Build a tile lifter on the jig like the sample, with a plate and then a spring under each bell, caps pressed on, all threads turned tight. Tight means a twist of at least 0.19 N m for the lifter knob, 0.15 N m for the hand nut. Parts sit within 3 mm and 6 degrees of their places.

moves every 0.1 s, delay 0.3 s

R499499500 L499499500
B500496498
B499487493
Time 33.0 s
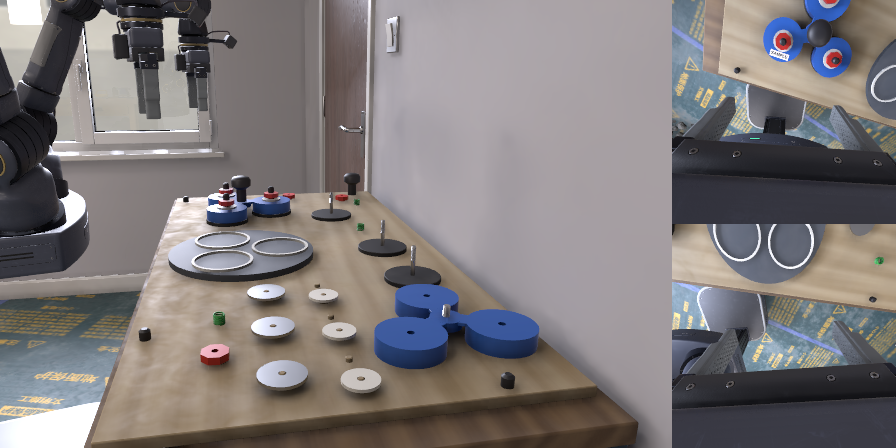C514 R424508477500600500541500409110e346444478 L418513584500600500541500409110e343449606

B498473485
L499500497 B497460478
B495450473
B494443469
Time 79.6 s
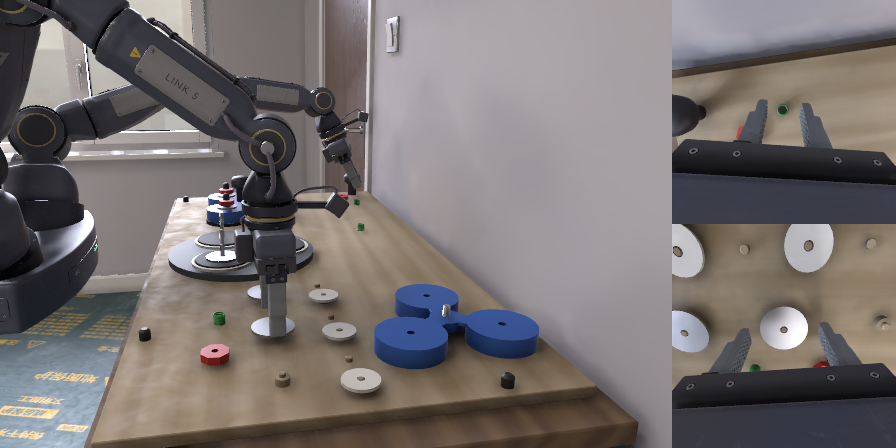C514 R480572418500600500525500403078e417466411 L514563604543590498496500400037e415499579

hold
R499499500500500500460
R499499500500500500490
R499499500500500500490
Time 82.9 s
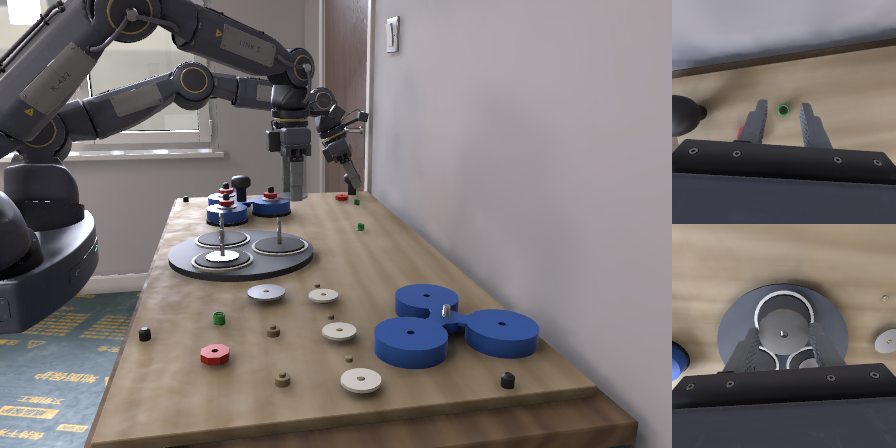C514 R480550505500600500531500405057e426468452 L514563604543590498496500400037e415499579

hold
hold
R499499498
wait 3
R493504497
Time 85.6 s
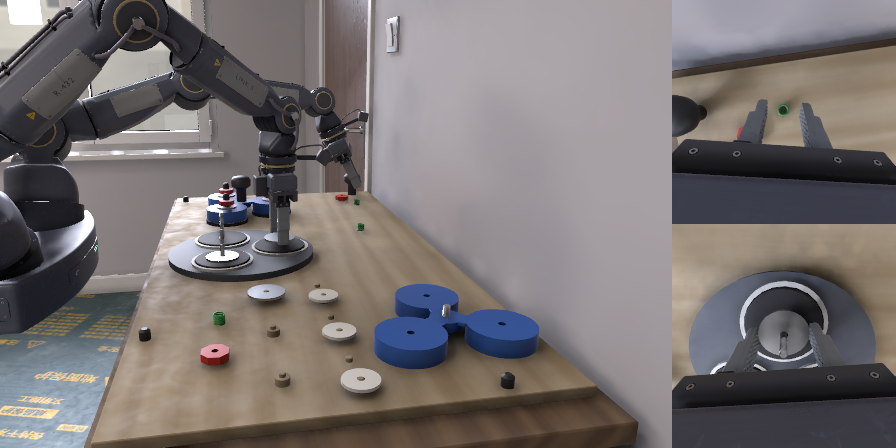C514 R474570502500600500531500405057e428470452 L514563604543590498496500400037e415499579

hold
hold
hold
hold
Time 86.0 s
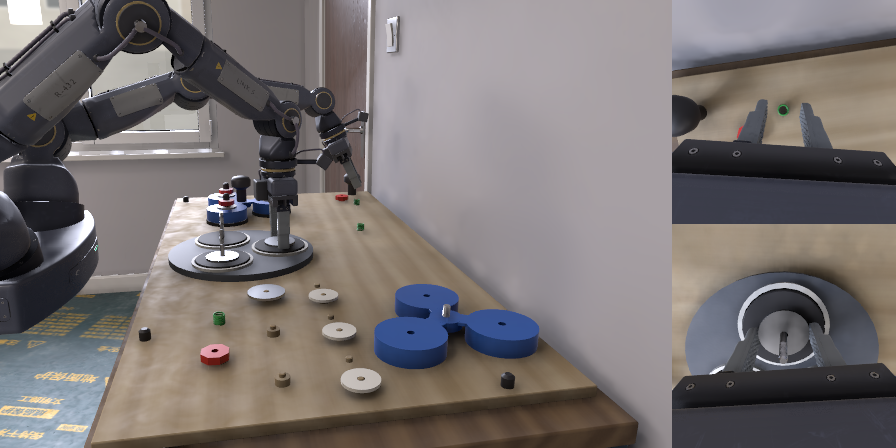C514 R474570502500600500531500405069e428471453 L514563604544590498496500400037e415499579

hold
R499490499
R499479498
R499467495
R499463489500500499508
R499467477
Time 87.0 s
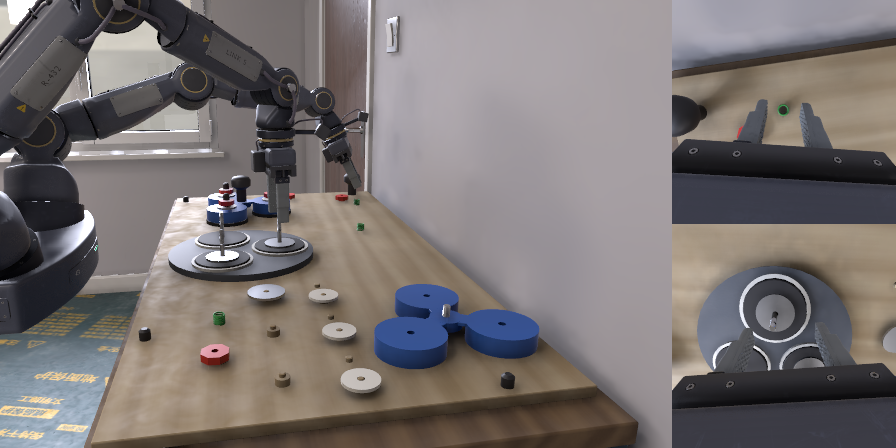C514 R473553493501600500531500405070e421462443 L514563604544590498496499400037e415499579

R499505450
R499505449e493499473
R499505451
R499507453
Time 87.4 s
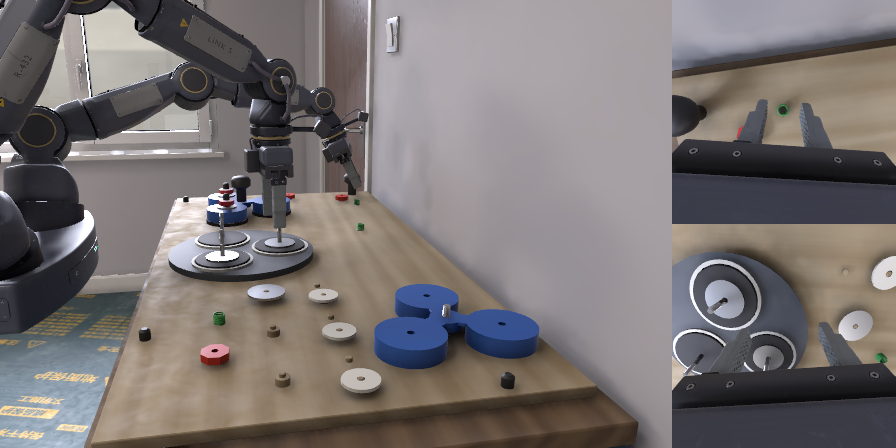C514 R474554474501600500531500405078e416458431 L514563604543590498496499400037e415499579

R499510459
R500514473
R500516485
R499511494
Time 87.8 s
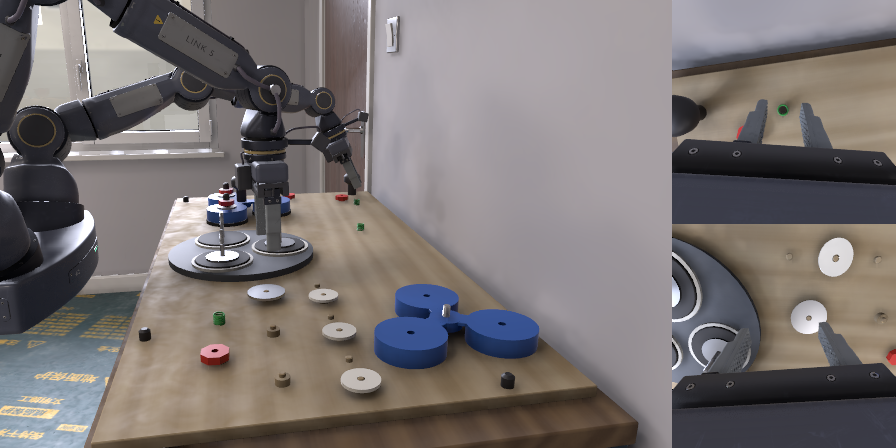C514 R474557453501600500531500405078e413458422 L514563604544590498496500400037e415499579

hold
hold
R499499500
hold
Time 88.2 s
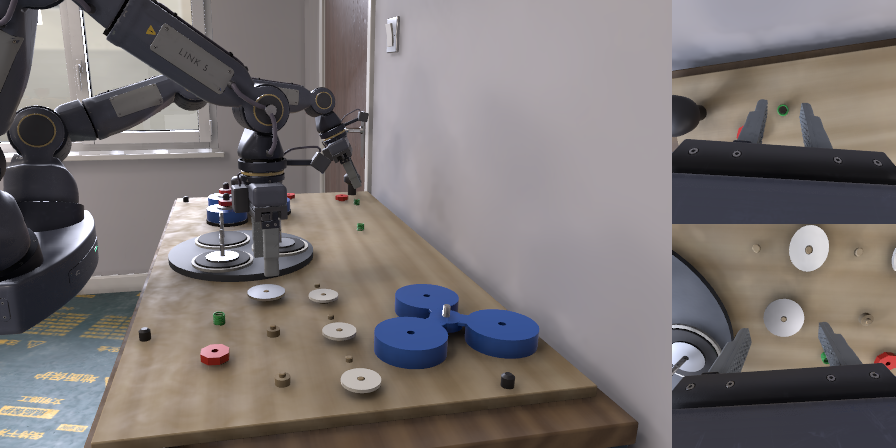C514 R474562448500600500531500405078e414459420 L514563604543590498496500400037e415499579

hold
hold
R499500501
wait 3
R499506500
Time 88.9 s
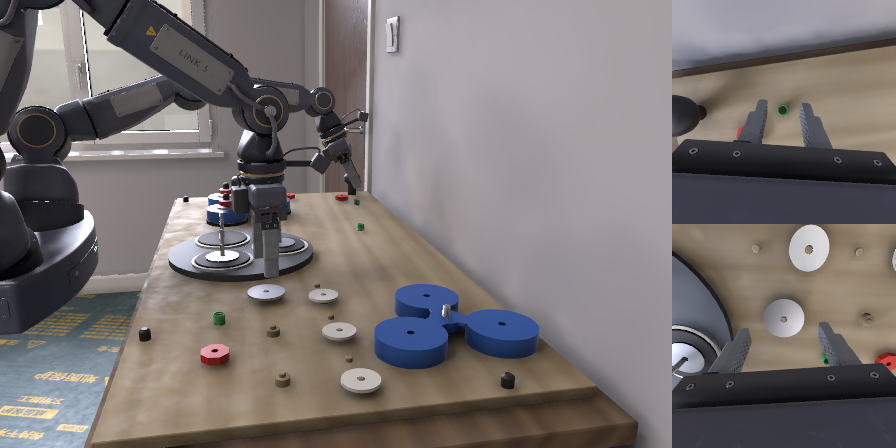C514 R474562448500600500531500405078e414460421 L514563604543590498496500400037e415499579

R499513499
R499517499
R499518499
R499516500500500500500
R499512500500500500460
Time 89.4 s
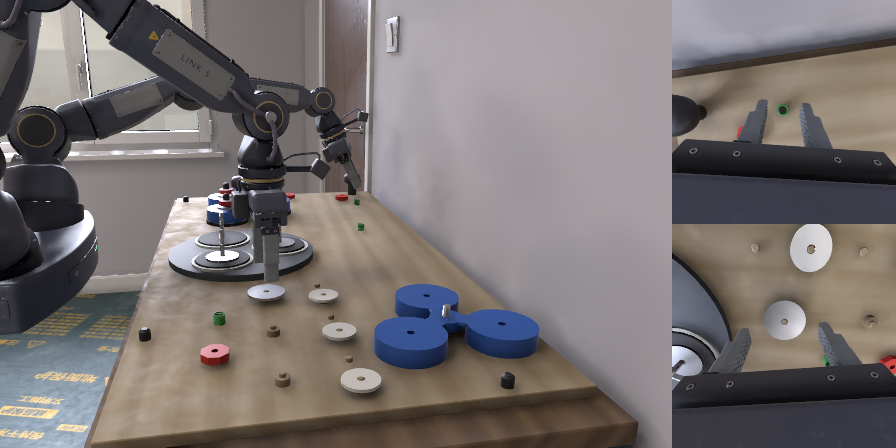C514 R474566448500600500531500405078e416461421 L514563604544590498496500400037e415499579

R499507500500500500460
R499503500500500500460
R499501500
R499500499500500500460
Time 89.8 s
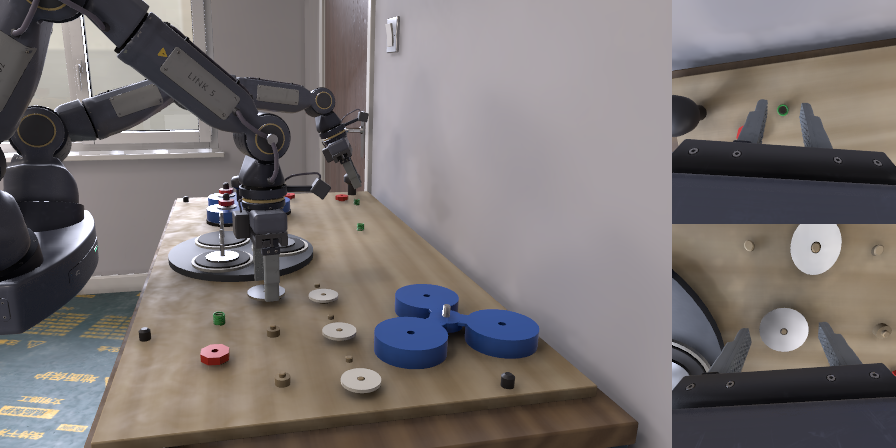C514 R474573448500600500531500405078e419463422 L514563604543590498496500400037e415499579

R499500499500500500490
R499500500500500500490
R499500500500500500490
hold
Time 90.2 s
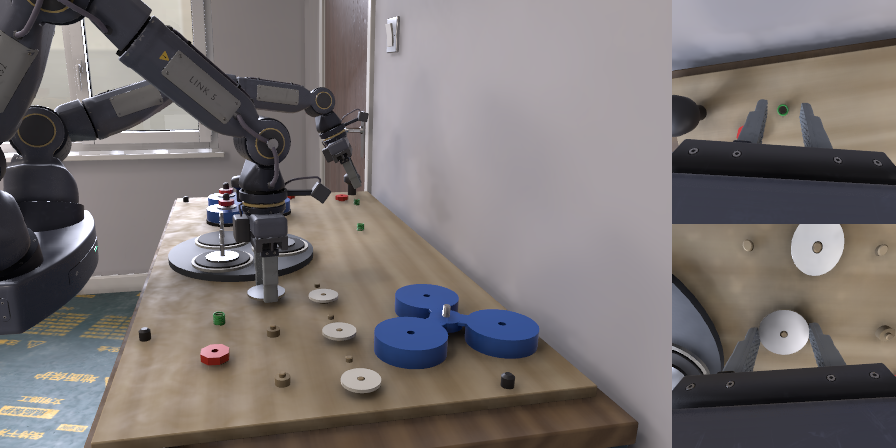C514 R474573448500600500531500405056e420464422 L514563604544590498496500400037e415499579

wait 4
R499490500
R498480503
R495472512
R491470523
R487475535
R485482542
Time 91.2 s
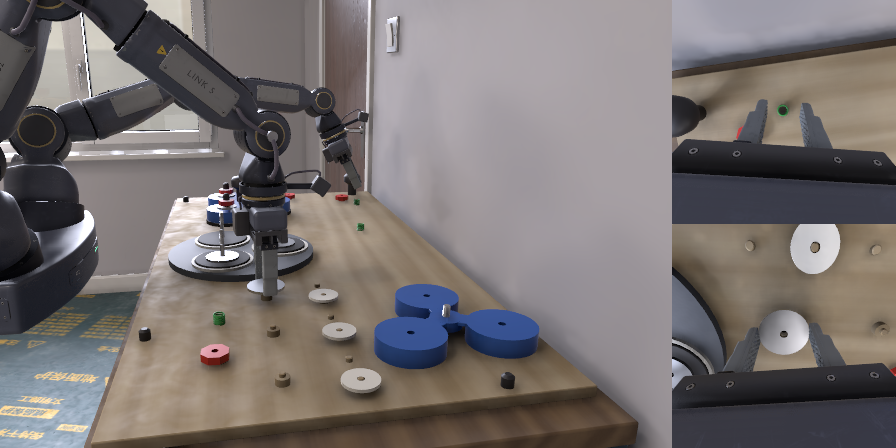C514 R473568449500600500531500405056e416461422 L514563604543590498496500400037e415499579

R483485545
R483486546500499500500
R483486547
R483486547
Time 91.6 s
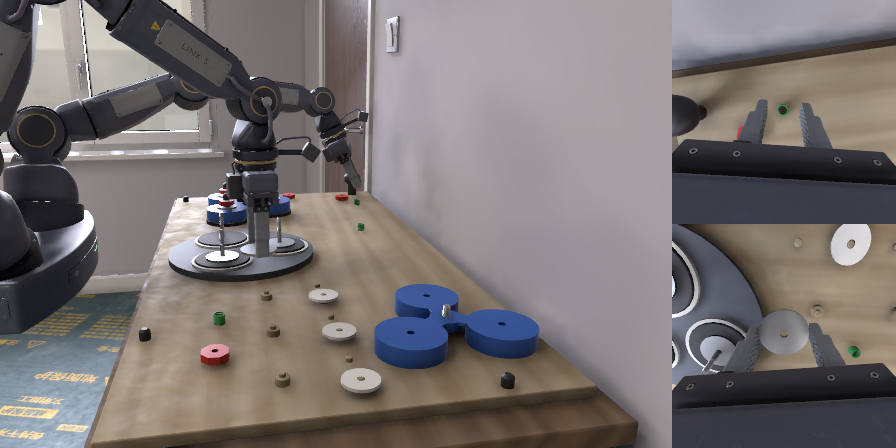C514 R468558464500600500531500405056e413457428 L514563604543590498496500400037e415499579

R483486546
R483485546
R483485546501499500500e503502521
R483487545e504503522
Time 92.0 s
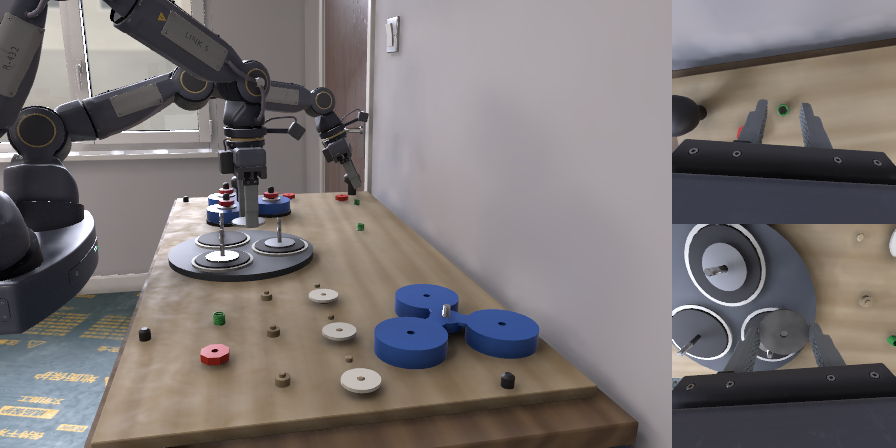C514 R461552485500600499532499405056e412455437 L514563604543590498496500400037e415499579

R484490544e504504525
R485495540
R489505527
R494513513
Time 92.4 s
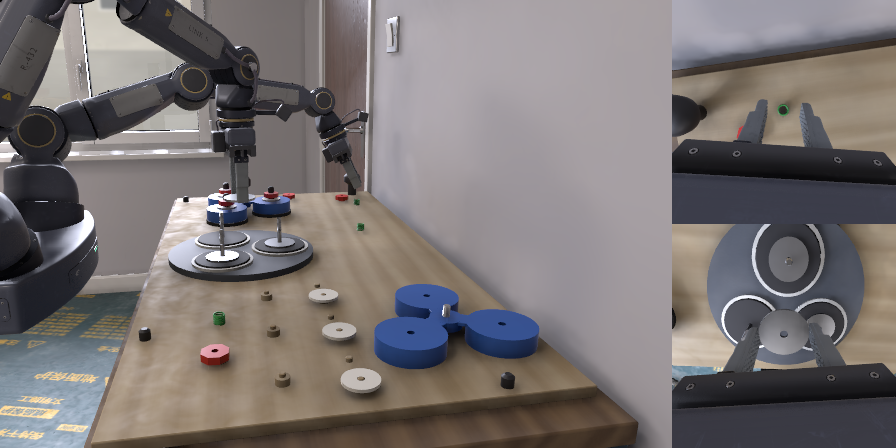C514 R453546507500600500533500405056e413456447 L514563604544590498496500400037e415499579

R498511503
R499504500
hold
R499499499
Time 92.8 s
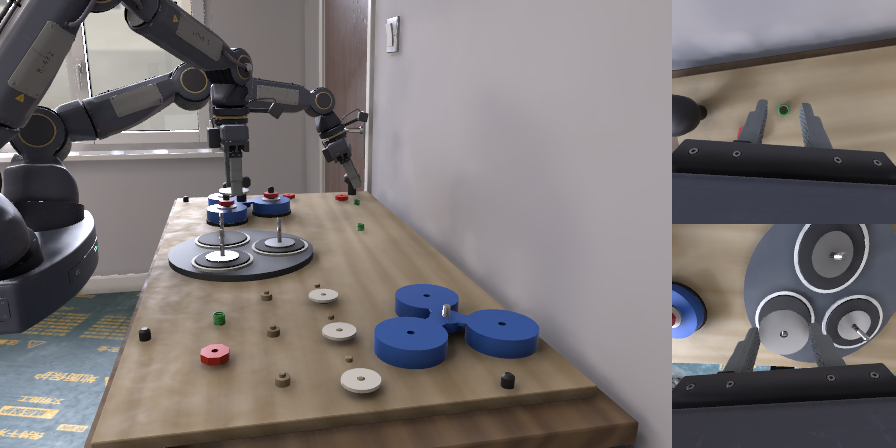C514 R450550515500600500533500405056e415458453 L514563604544590498496500400037e415499579

hold
hold
R499499498
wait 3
R493504497
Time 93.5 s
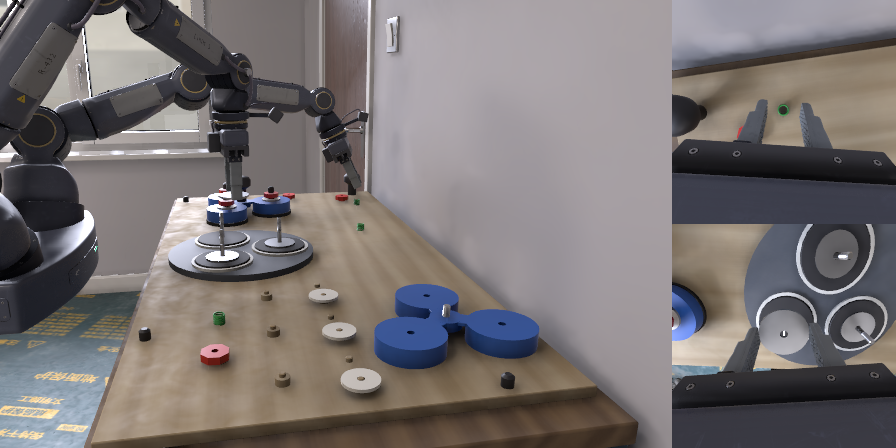C514 R450550515500600500533500405056e415458453 L514563604544590498496500400037e415499579

R488508495
R486510494
R487510494
R491510496
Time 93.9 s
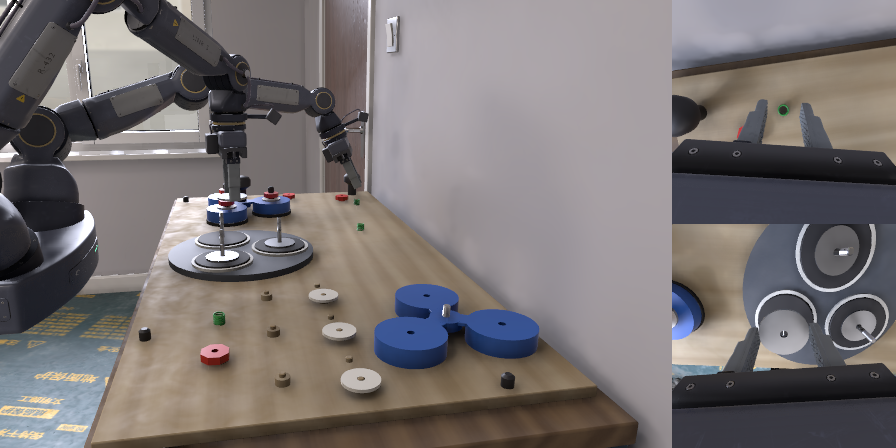C514 R448552514500600500533500405056e414457453 L514563604544590498496500400037e415499579

R495508498
R498506499
R499505499
R499505499
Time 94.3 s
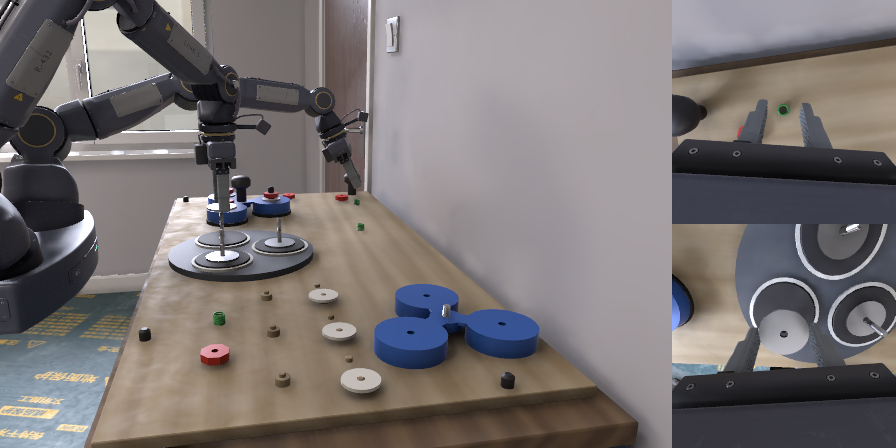C514 R444556513500600500533500405056e413457453 L514563604544590498496500400037e415499579

R499505499
R499504499
hold
hold
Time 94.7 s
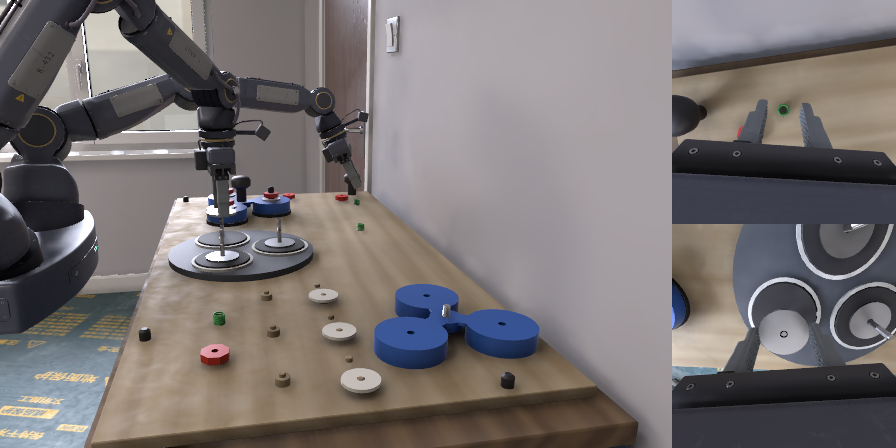C514 R444559513500600500533500405056e414458453 L514563604544590498496500400037e415499579

hold
R499508499
R499518499
R499523499
R499521499
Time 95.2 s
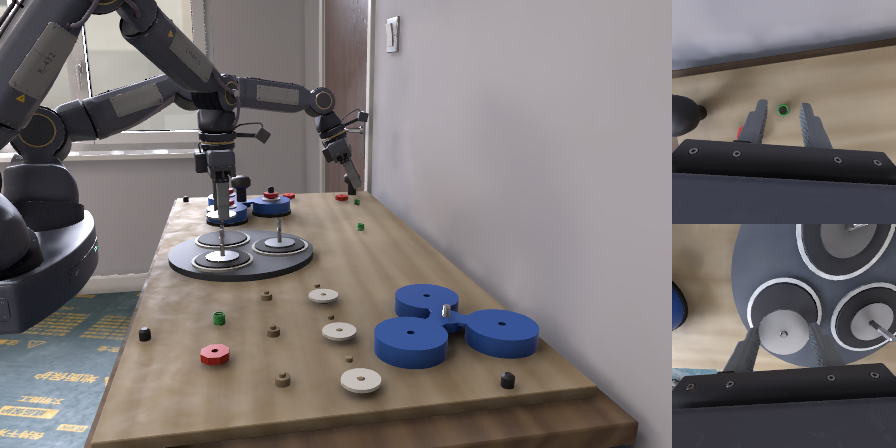C514 R444561513500600500533500405056e415458454 L514563604544590498496500400037e415499579

R500514499
R500507499500500500514
R499502499
hold
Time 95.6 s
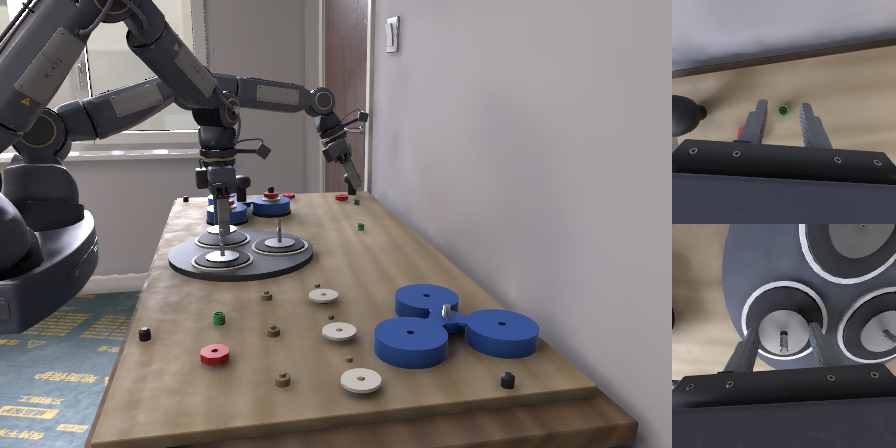C514 R444569513500600500533500405056e418461457 L514563604543590498496500400037e415499579

hold
hold
hold
hold
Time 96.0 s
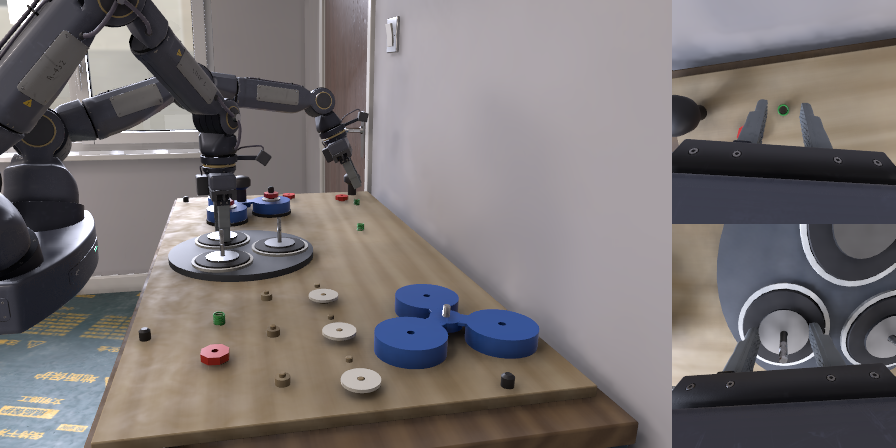C514 R444570513500600500533500405070e418462458 L514563604544590498496500400037e415499579

hold
L499506499
L499513499
L499518498
L499517498
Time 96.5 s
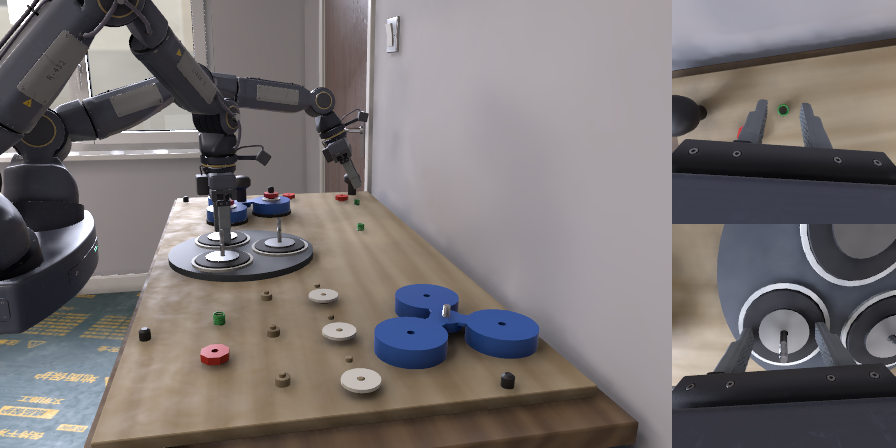C514 R444570513500600500533500405070e418462458 L514564604544590498496500400037e415500579

L499515499
L499511499500500500463
L499506499
L499503499
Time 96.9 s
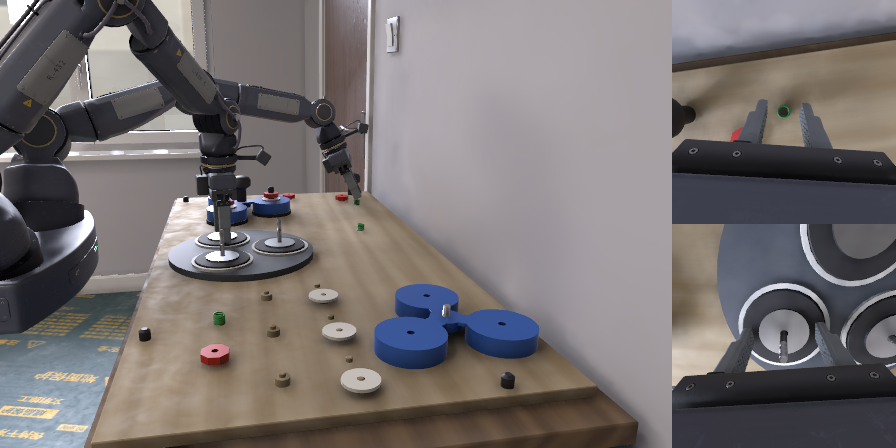C514 R444570513500600500533500405070e418462458 L514572604543590498496499400037e416503579

L498501499
hold
hold
hold
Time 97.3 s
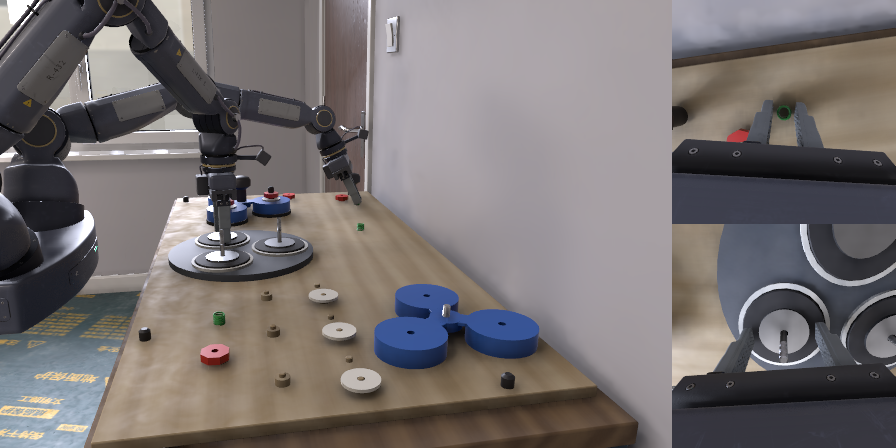C514 R444570513500600500533500405070e418462458 L514574604544590498496499400016e416504580

hold
L499499499
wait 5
L498499498
hold
hold
hold
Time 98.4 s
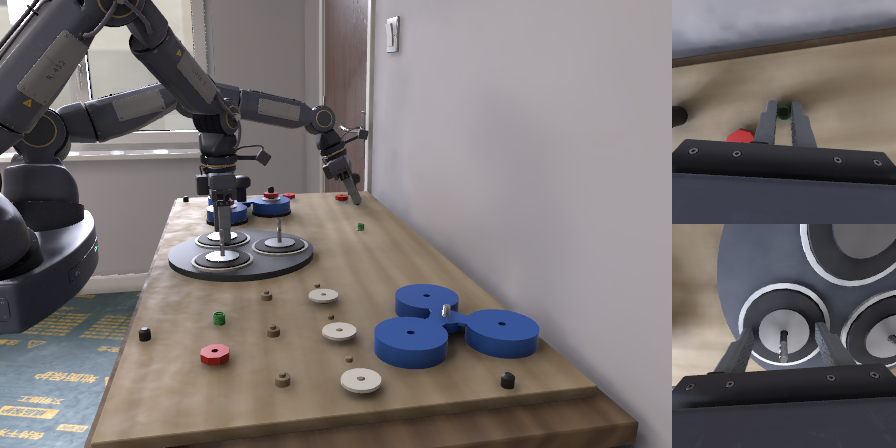C514 R444570513500600500533500405070e418462458 L514574604544590498496499400015e416504580

R499490499 L497489496
R499478499 L494480491
R499466498 L485477480501500500500
R500460495500500500467 L476480469
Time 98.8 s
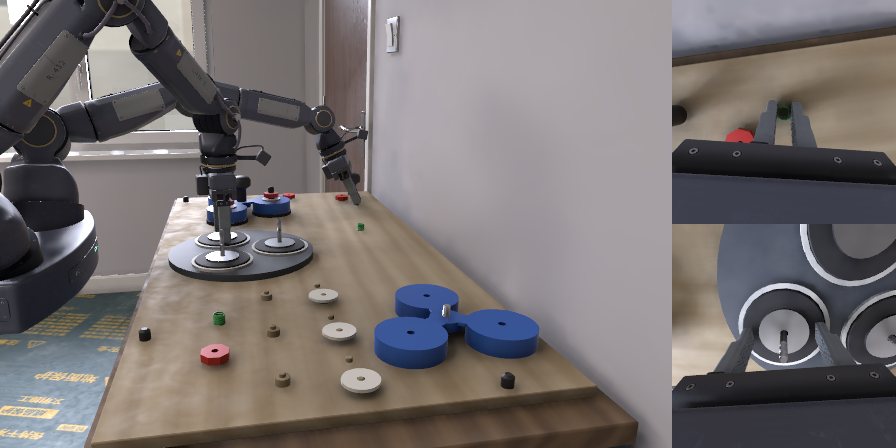C514 R444567513500600500533500405070e418461457 L514571603544590498496499400015e416502579

R503464481 L470483462
R506475465500501500500 L468486458
R508490454500502500500 L468488457500501501500
R509499450 L467488457
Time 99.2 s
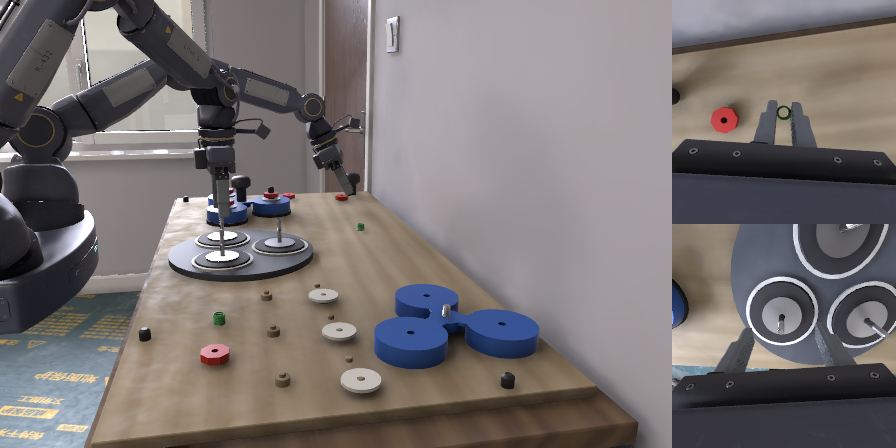C514 R445553509500600500533500406070e412455450 L505564592544590499497500400015e408482577

R508503449500501500500 L467488458
R508504448499502500500 L467488458499501500500
R508504449 L468488458
R509504449500502500500 L467488458
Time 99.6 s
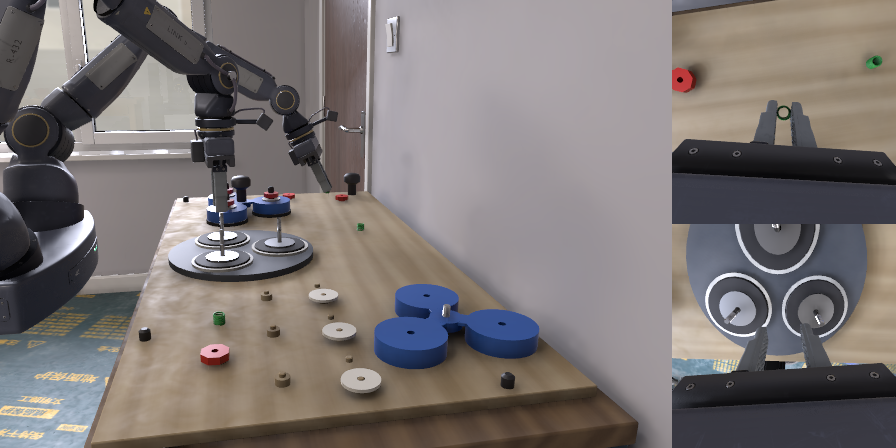C514 R449552489500600500531500405037e407452436 L492559574544590499496501400015e398466569

R509504449 L468488458
R508504449500501500500 L468488458
R508504450499502500500 L468488458500501501500
R509504450 L468488458
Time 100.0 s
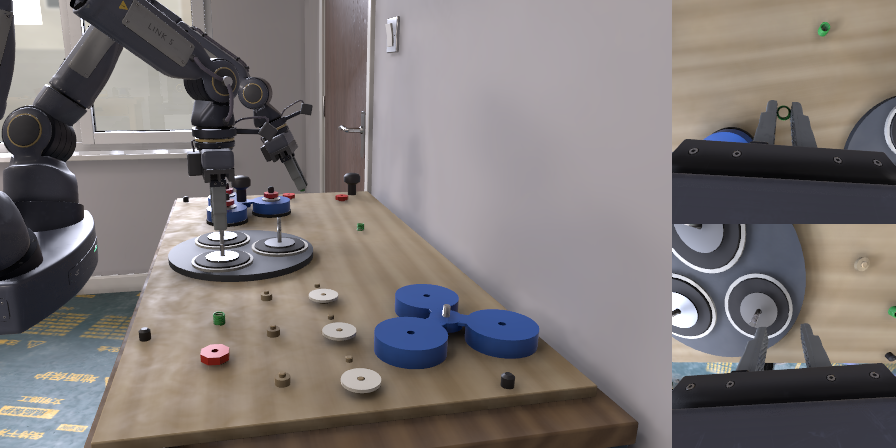C514 R453554466500600501528501404037e402451425 L478554556544590498495500400015e388455561

R509504450500501499500 L468488460
R508505451500502499500 L468488460
R507508453e501505485 L467488458500501500500
R507510458499501500500 L468489458
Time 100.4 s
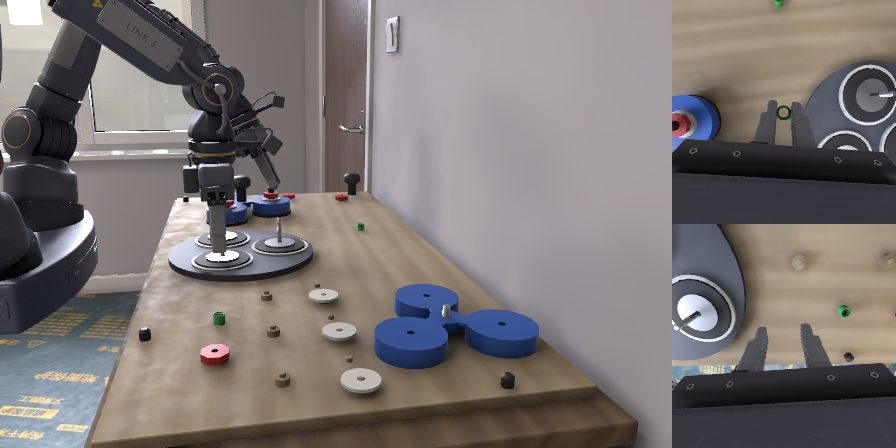C514 R457556442500600501526500403037e399451418 L463548535543590497494500400015e378448552

R505515473 L470492461
R502517486500501500500 L472496465
R500511495 L480506476
L489514488
